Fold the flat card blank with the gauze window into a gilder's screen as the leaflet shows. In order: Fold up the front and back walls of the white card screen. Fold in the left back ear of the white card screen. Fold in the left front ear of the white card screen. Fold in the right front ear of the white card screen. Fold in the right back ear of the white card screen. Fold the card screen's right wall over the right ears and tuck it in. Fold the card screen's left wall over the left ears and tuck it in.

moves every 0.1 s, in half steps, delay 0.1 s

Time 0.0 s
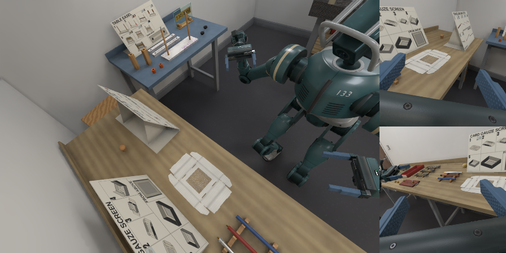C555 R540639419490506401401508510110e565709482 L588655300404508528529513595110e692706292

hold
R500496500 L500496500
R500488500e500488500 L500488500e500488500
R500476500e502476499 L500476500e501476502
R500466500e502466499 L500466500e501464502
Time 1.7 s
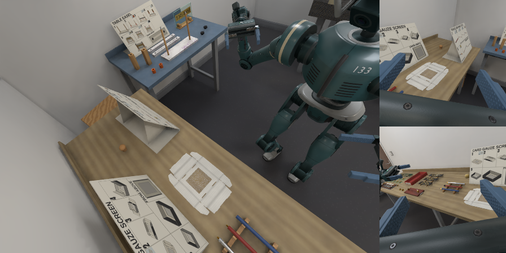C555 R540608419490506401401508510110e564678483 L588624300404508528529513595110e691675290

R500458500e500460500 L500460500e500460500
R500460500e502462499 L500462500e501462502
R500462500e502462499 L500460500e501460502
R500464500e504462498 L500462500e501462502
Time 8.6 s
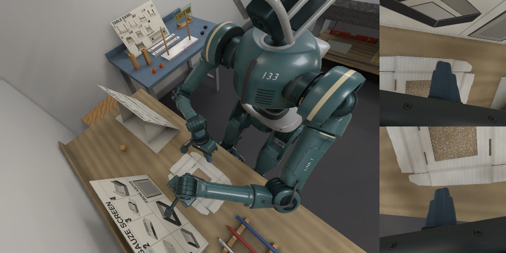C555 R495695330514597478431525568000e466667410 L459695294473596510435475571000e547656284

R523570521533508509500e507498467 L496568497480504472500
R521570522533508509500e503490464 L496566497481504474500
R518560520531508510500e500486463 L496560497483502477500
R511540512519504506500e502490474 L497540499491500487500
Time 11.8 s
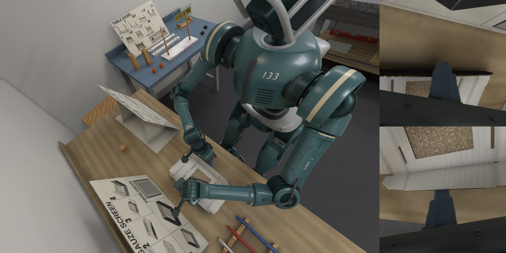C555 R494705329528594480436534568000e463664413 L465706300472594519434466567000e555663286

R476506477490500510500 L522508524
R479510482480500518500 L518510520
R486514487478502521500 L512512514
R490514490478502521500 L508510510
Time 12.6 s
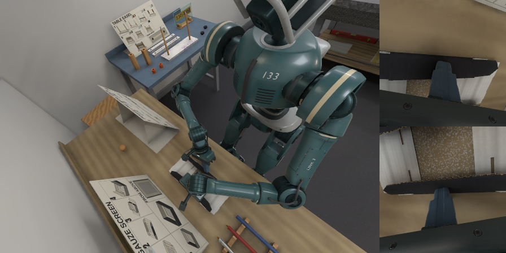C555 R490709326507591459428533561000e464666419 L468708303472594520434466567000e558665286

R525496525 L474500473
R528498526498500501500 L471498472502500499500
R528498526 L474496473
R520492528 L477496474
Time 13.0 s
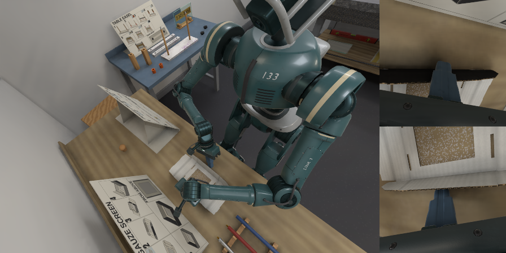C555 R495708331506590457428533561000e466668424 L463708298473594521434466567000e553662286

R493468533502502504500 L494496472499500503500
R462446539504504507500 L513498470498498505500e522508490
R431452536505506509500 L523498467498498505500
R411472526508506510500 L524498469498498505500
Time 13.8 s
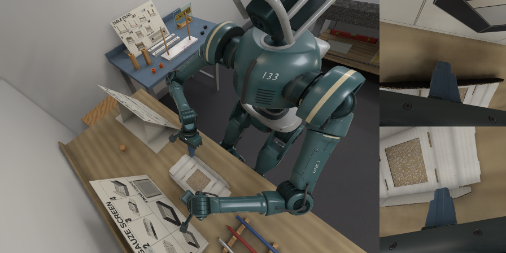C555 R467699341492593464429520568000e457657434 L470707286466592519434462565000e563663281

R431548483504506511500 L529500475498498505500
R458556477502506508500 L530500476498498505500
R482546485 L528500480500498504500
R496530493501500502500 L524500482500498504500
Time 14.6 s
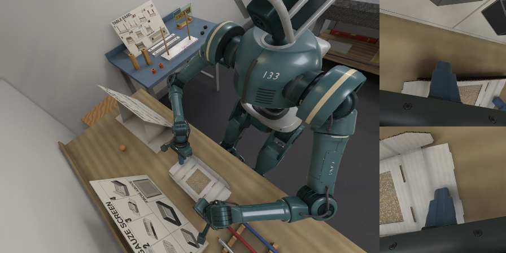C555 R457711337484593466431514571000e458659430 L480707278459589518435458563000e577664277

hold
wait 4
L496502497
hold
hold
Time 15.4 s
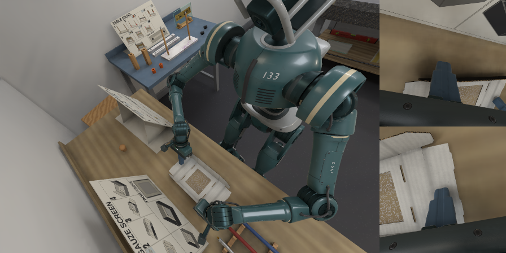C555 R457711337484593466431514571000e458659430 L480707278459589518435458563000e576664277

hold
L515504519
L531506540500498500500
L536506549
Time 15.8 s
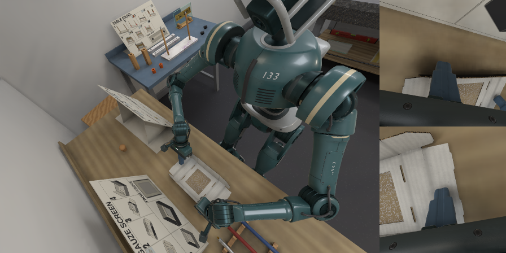C555 R457711337484593466431514571000e458659430 L483707282459589517435458563000e580666278

L528506551
L510504552
L494504547
L476504539
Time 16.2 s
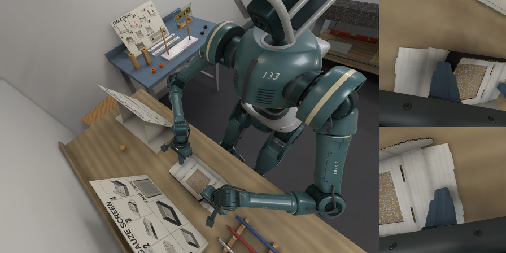C555 R457711337484593466431514571000e458659430 L487708293459589517435458563000e583668280

L464504529
L459504513
L463504500
L476502493
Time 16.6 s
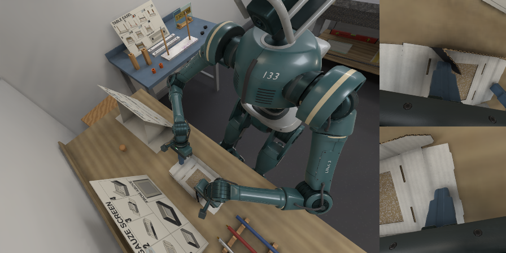C555 R457711337484593466431514571000e458659430 L479708297459589517435458563000e576669282

L493502495
L521502500
L548500504502500499500e546506497
L568494495
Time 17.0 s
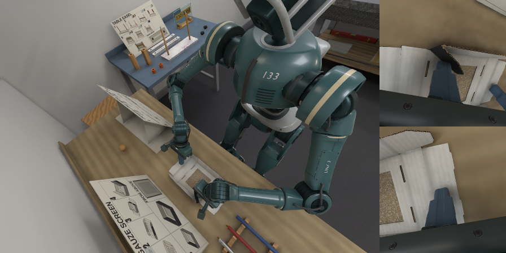C555 R457711337484593466431514571000e458659430 L483708297459589518435458563000e580669282

L577486487501502497500
L577478499503502496500
L574472519
L570474537
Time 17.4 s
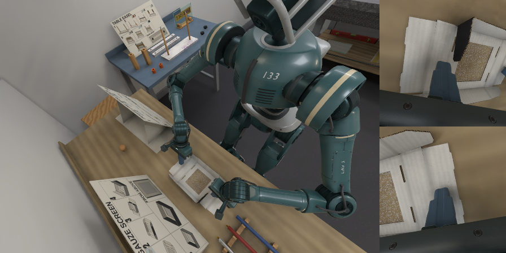C555 R457711337484593466431514571000e458659430 L500703298460590519435458563000e595667279

L565482549503502496500
L558492552
L552500553
L541510553
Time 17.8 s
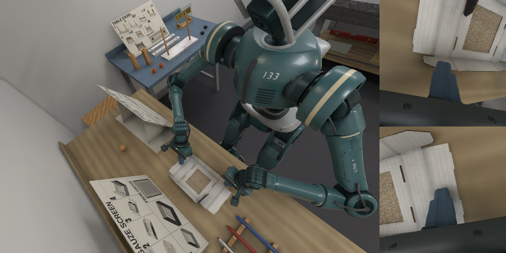C555 R457711337484593466431514571000e458659430 L514700309461590520435458563000e606665280

L528520546
L508532527
L487538505
L465530478
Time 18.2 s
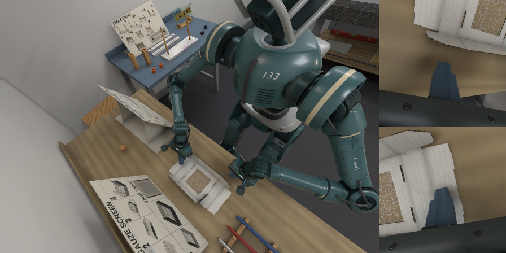C555 R457711337484593466431514571000e458659430 L516706315461590520435458563000e609668283

L450514459
L444504456
L444502465
L446502484
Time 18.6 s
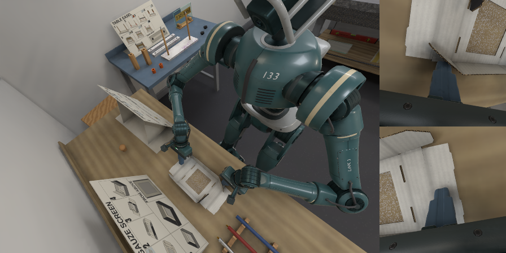C555 R457711337484593466431514571000e458659430 L505708307462590520435458563000e599669282

L451502502
L458502519
L469502531
L483504536
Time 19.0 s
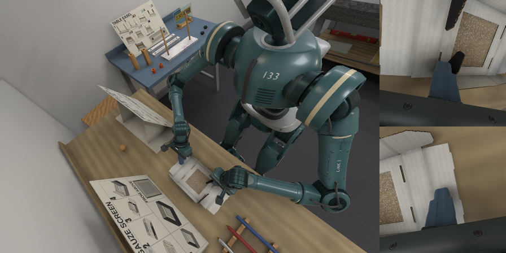C555 R457711337484593466431514571000e458659430 L497708311462590520435458563000e590672285

L496504534
L501504522
L498502505
L482502487501500502500
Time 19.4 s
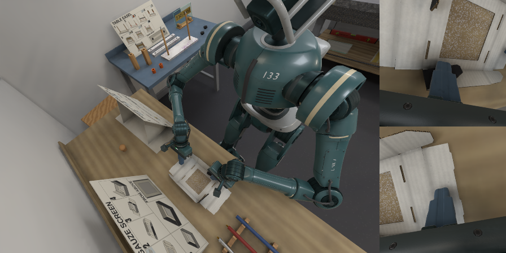C555 R457711337484593466431514571000e458659430 L496708316461590520435458563000e589674287

L463502470498498505500
L449502457496496509500
L447502454496494509500
L458502457496494509500
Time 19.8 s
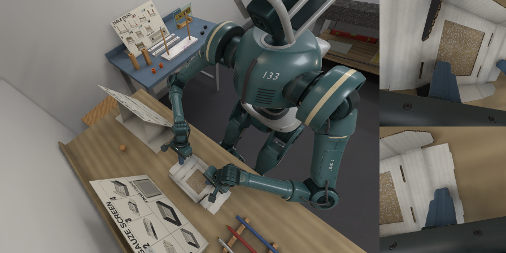C555 R457711337484593466431514571000e458659430 L487709308456588517435456562000e584673286

L475504463494494510500
L502504487496496509500
L519506510498496508500
L517512514
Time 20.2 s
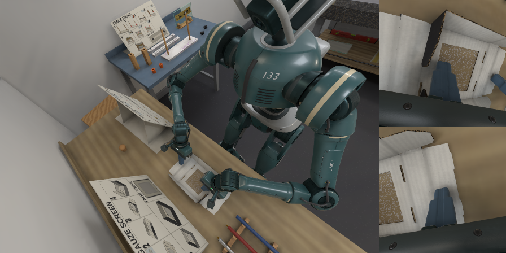C555 R457711337484593466431514571000e458659430 L487709305449585513437453561000e587673286

L505520504
L498524501
R501528502 L499520498
L499524498
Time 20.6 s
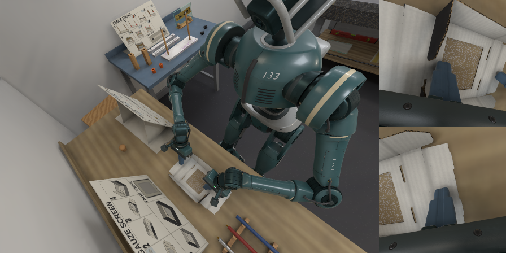C555 R457711337484593466430514571000e458659430 L487711306448585512437452561000e589674287

L499528498
hold
hold
R501510502
R504490503
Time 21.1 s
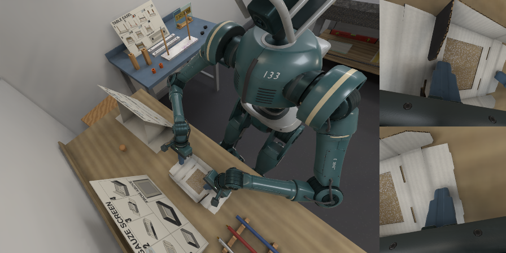C555 R457711337484593466430514571000e458659430 L487711306447584513437452561000e589674287

R510466510
R520446519498500501500
R534454529
R550470537498498501500
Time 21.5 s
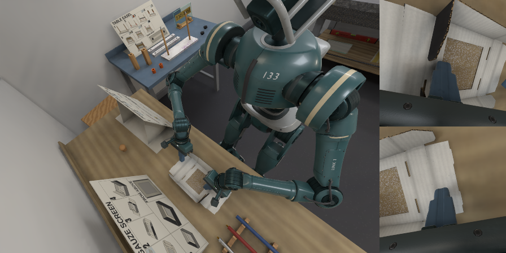C555 R462702342484593466430514571000e457657433 L487712306448584513437452561000e589674287

R557486542498498501500e505496534
R560496542e508502532
R555508538e512506526
R546520530
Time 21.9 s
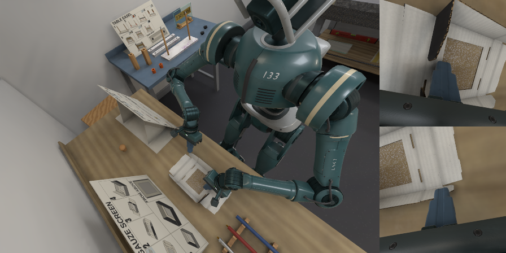C555 R473700350484592465430514570000e459657440 L487712306448584513437452561000e589674287

R525532509
R505540488
R480530463
R460514449
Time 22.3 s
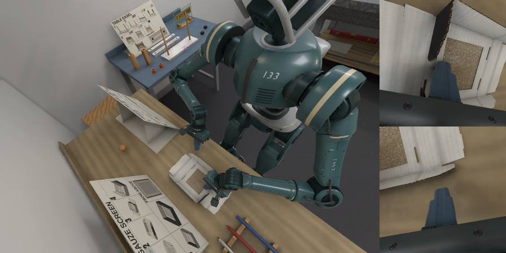C555 R477706351484592465430514570000e461660438 L487712306448584513437452561000e589674287

R458504443
R465502444
R483502448
R500502454
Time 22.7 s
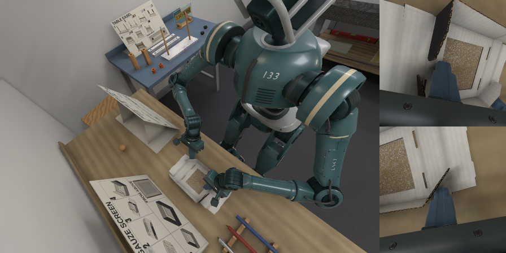C555 R470707339484592465430514570000e460661429 L487712306448584513437452561000e589674287

R518502463
R527502469
R529504482
R519504494
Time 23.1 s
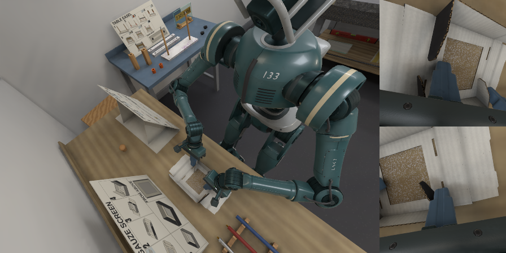C555 R474707332484592465430514570000e462664421 L487712306448584513437452561000e589674287

R484502500503498496500
R444498501508498493500
R414486502510498490500
R405474497512498489500
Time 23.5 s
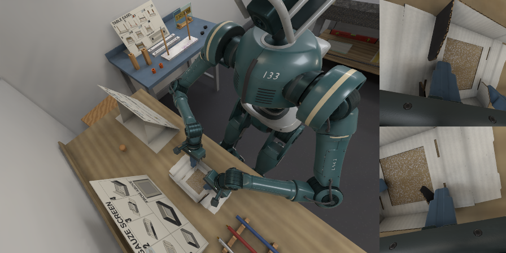C555 R468707332487594469429513570000e459660422 L487712306448584513437452561000e589674287

R407470476512498489500
R413474454512498489500
R422486438512498489500
R431498433509498491500
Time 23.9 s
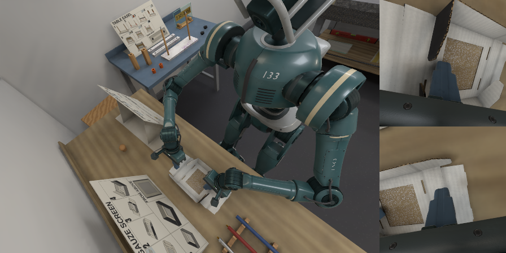C555 R449700325496597476430514570000e455652410 L487712306448584513437452561000e589674287

R447510438504498495500
R466520450
R488534470
R509540491
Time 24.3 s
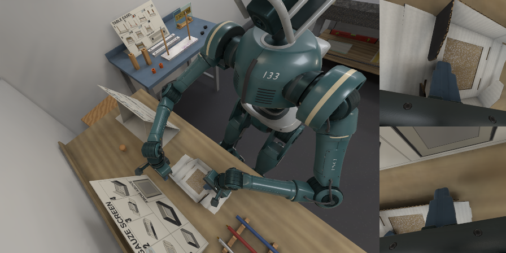C555 R439702314500598479429514569000e457650397 L487712306448584513437452561000e589674287

R531532519
R546516539
R553508542
R552506533
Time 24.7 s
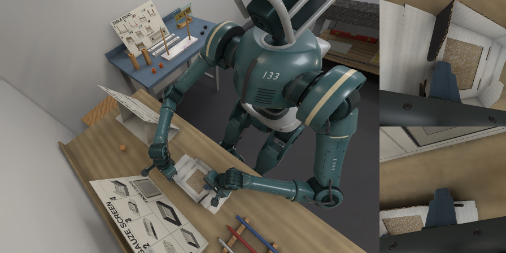C555 R447707319499598479429514569000e457654405 L487712306448584513437452561000e589674287

R549504514
R542502497
R538504482
R529504470
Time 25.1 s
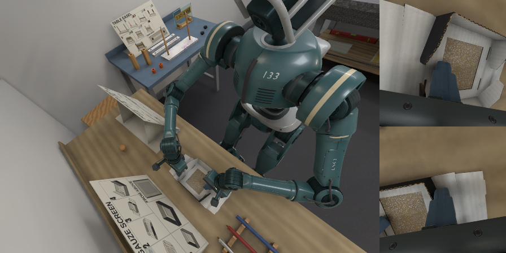C555 R457708321499598479429514569000e458656406 L487712306448584513437452561000e589674287

R514504467
R503502476
R492500511505498502500
R486494549513498502500
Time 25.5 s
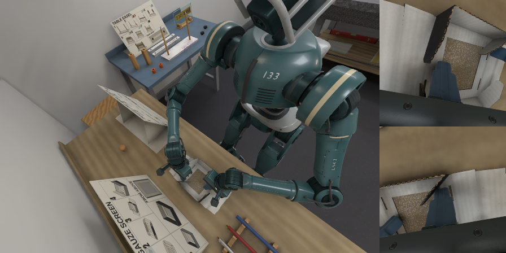C555 R460708316499598480429513569000e459656402 L487712306448584513437452561000e589674287

R471490568517496502500
R461490574520494503500
R459494575520494503500
R463500573520494503500
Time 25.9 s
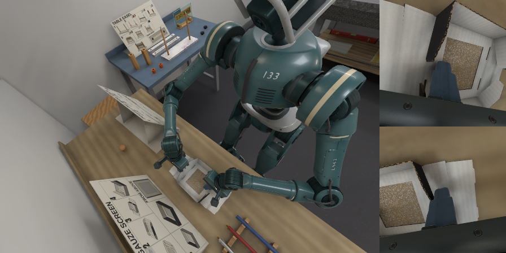C555 R454705331497600492427503568000e455653411 L487712306448584513437452561000e589674287

R467520561519496501500
R473536542515496503500
R484536520
R496524505
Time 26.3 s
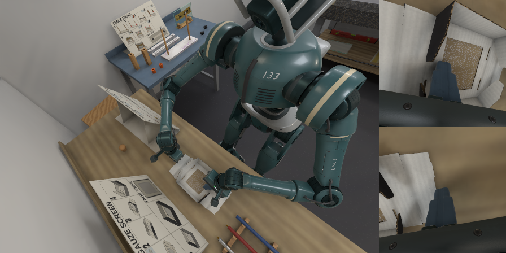C555 R448710343495600504424493565000e454652415 L487712306448584513437452561000e589674287

R499516498502500499500
R499514498
hold
hold
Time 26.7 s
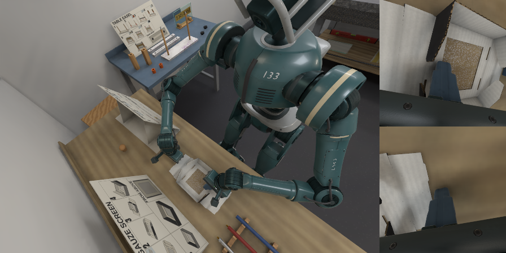C555 R448712343495600504424493565000e454653415 L487711306448584513437452561000e589674287

R504508491
R511504483
R515504478
R512504484
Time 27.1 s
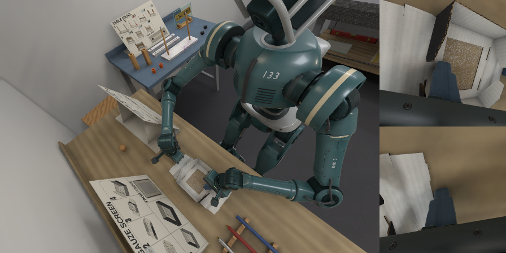C555 R450712341495600505425493565000e454653413 L487712306448584513437452561000e589674287

R508504486497500499500
R509504488494498501500
R508502489486496508500
R508502489479496512500
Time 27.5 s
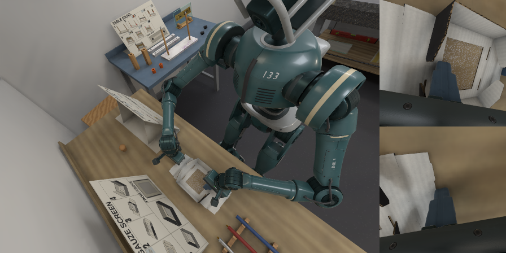C555 R450712341492600504425491566000e454653414 L487712306448584513437452561000e589674287

R508500489475496516500
R509500488475498516500
R510502490480512509500
R513502491484524500500
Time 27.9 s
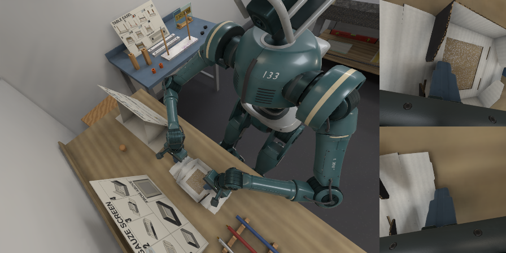C555 R449711341478597489427491567000e455655421 L487711306448584513437452561000e589674287

R512498489483516489500
R512492489475502479500
R515486485471496477500
R517488481472494479500
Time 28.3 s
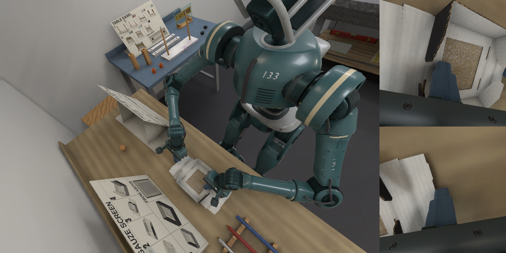C555 R450710341484596477433506574000e455655428 L487712306448584513437452561000e589674287

R521494477473494480500
R523500476476496481500
R526508477480496484500
R526512477483494489500
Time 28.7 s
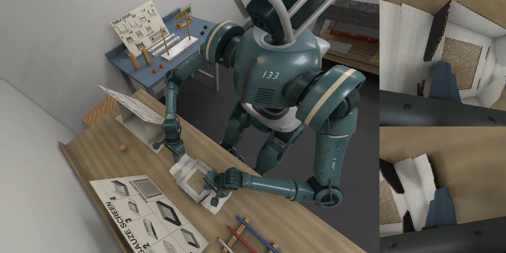C555 R451708339495592462433526570000e456655435 L487711306448584513437452561000e589674287

R528506476485496490500
R512490484489500492500
R509478488490502494500
R512474484491502496500
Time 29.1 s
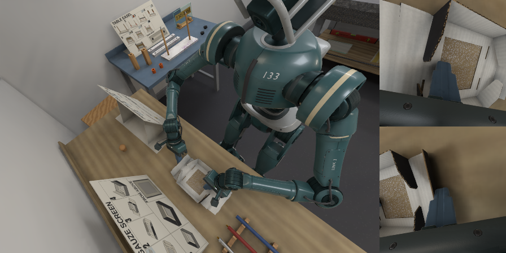C555 R456707335501588453434536566000e458657436 L487711306448584513437452561000e589674287

R518472479493500495500
R521474475493500492500
R521476475494500494500
R519476476495500496500
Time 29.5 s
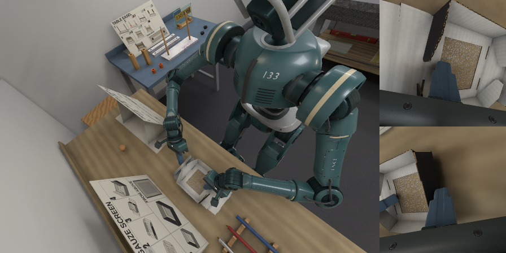C555 R460701332504585448436542564000e457657434 L487711306448584513437452561000e589674287

R519474476
R520474478
R518478479
R518486479
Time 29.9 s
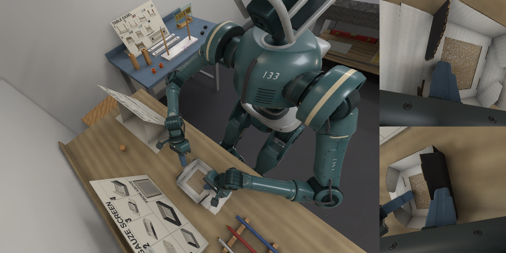C555 R464695327505584447436544563000e457657429 L487711306448584513437452561000e589674287

R515496482
R512504484
R506516490499500498500
R503526494498500496500
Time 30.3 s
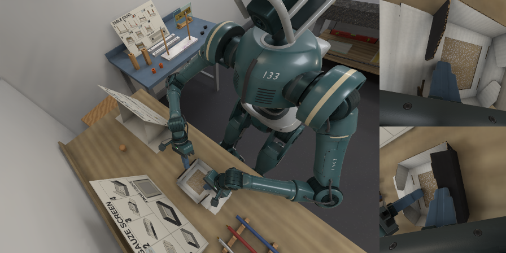C555 R468694324505584447436544563000e458659426 L487711306448584513437452561000e589674287

R501532497
R501532497
R500530496500500500500
R500534496
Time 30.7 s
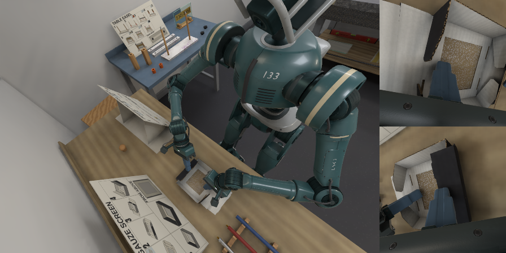C555 R468698323507583445437546562000e459661427 L487711306448584513437452561000e589674287

R500536496
R500532496503500501500
R501524497507500505500
R499520498513500511500
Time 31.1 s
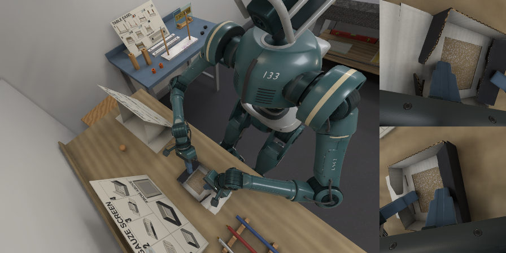C555 R469704322506584446436545563000e461662425 L487711306448584513437452561000e589674287

R496516500516500516500
R492514502517500518500
R492510502511500512500
hold
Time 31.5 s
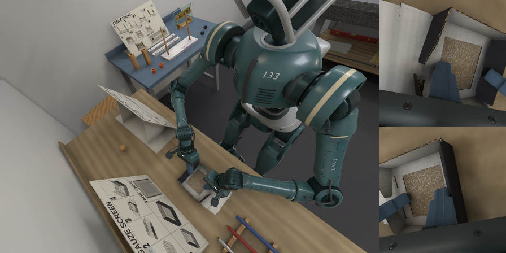C555 R469706322496589455432531566000e461662420 L487711306448584513437452561000e589674287

R494508501503502501500
hold
hold
hold
